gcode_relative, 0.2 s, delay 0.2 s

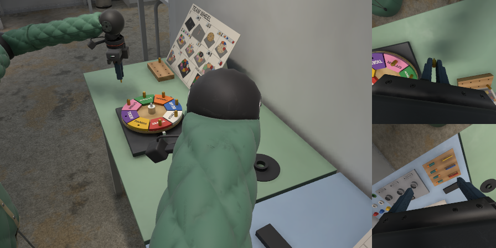R 598 -266 287, 0 0 -100, 11 99 0, 110. L 512 578 112, 1 1 -100, 32 95 1, 11. Base. Camera 474 -559 706, 20 77 -60, 97 -26 -1

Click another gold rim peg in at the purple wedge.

T1 G91 G1 X0.3 Y-0.2 Z-0.2
T2 G91 G1 X1.1 Y-57.1 Z1.5 A-0.1 B0.1 C3.2 S0.0
